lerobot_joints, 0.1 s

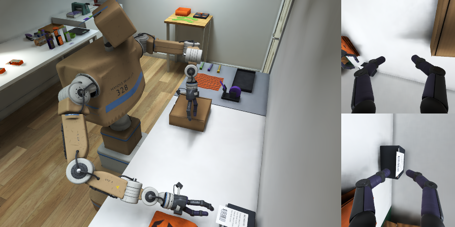R joints 35 46 -51 71 2 -1 62, 630 -364 93, 93 25 -28, 29 1 96, 36, tips 0 -27 146, 0 26 146. L joints 86 19 -72 98 -84 -10 74, 429 57 181, 20 -35 -92, 7 94 -34, 61, tips 0 39 146, 0 -38 147. Torso joints 493. Base. Camera 651 -811 947, -28 71 -64, 93 37 0
{"right_j1.pos": 34.6, "right_j2.pos": 45.7, "right_j3.pos": -50.9, "right_j4.pos": 71.2, "right_j5.pos": 2.2, "right_j6.pos": -0.8, "right_j7.pos": 61.7, "right_grip.pos": 28, "right_thumb_x.pos": 0.0, "right_thumb_y.pos": -26.7, "right_thumb_z.pos": 145.7, "right_index_x.pos": 0.0, "right_index_y.pos": 25.7, "right_index_z.pos": 146.5, "left_j1.pos": 85.8, "left_j2.pos": 18.7, "left_j3.pos": -72.1, "left_j4.pos": 97.9, "left_j5.pos": -83.9, "left_j6.pos": -10.1, "left_j7.pos": 73.9, "left_grip.pos": 48, "left_thumb_x.pos": 0.0, "left_thumb_y.pos": 39.3, "left_thumb_z.pos": 146.5, "left_index_x.pos": 0.0, "left_index_y.pos": -37.8, "left_index_z.pos": 146.5, "t1.pos": 493.2, "forward.pos": 0.0, "left.pos": 0.0, "turn_left.pos": 0.0}

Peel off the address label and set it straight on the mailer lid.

{"right_j1.pos": 37.0, "right_j2.pos": 42.3, "right_j3.pos": -51.3, "right_j4.pos": 65.6, "right_j5.pos": 1.3, "right_j6.pos": 0.5, "right_j7.pos": 60.7, "right_grip.pos": 28, "right_thumb_x.pos": 0.0, "right_thumb_y.pos": -26.1, "right_thumb_z.pos": 146.3, "right_index_x.pos": 0.0, "right_index_y.pos": 26.0, "right_index_z.pos": 146.6, "left_j1.pos": 85.8, "left_j2.pos": 18.7, "left_j3.pos": -72.0, "left_j4.pos": 97.9, "left_j5.pos": -83.9, "left_j6.pos": -10.1, "left_j7.pos": 73.9, "left_grip.pos": 48, "left_thumb_x.pos": 0.0, "left_thumb_y.pos": 39.1, "left_thumb_z.pos": 146.5, "left_index_x.pos": 0.0, "left_index_y.pos": -37.6, "left_index_z.pos": 146.7, "t1.pos": 493.2, "forward.pos": 0.0, "left.pos": -0.1, "turn_left.pos": 0.0}
